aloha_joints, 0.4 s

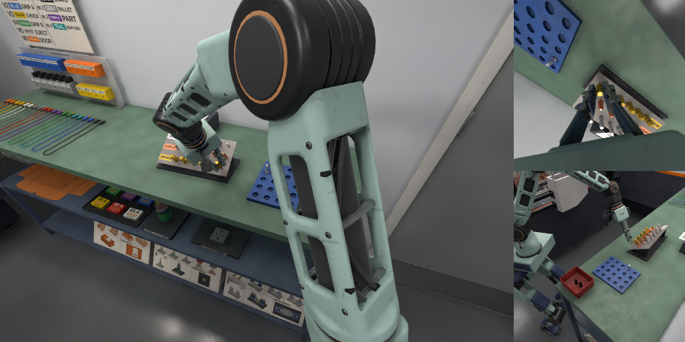R joints -16 25 15 101 -46 46 32, 587 161 89, 45 -23 -86, -36 84 -41, 16. Torso joints 298. Base. Camera 3 123 562, 74 -11 -66, -15 -99 0
[-0.272, 0.441, 0.266, 1.759, -0.802, 0.802, 0.550, 0.12, 0.298, 0.000, 0.000, 0.000]

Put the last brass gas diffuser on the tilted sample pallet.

[-0.271, 0.478, 0.248, 1.756, -0.829, 0.765, 0.569, 0.00, 0.298, 0.000, 0.000, 0.000]
